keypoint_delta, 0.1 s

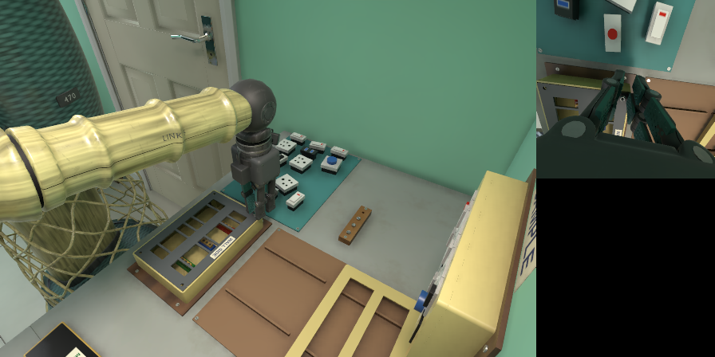R -35 480 493, 2 100 1, 70 0 -71, 16. Camera 1321, -2 64 77, 100 4 0

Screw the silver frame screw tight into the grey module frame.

R495499503489500489506500516
